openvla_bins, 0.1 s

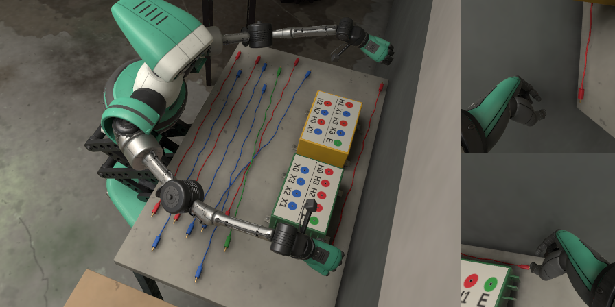R 268 263 1118, 24 15 96, 85 44 -28, 10, tips 15 29 124, 15 64 126, 6 44 74, -10 40 66, -21 39 60. L 580 -356 1551, 63 4 78, -60 -61 51, 10, tips 15 -29 124, 15 -64 126, 6 -44 74, -10 -40 66, -21 -39 59. Base. Camera 1209, 1 -58 -82

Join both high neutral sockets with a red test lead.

131 138 140 128 128 128 25 128 128 128 128 128 128 128 128 128 128 128 128 128 128 128 132 138 141 128 127 127 25 128 128 128 128 128 128 128 128 128 128 128 128 128 128 128 128 128 128
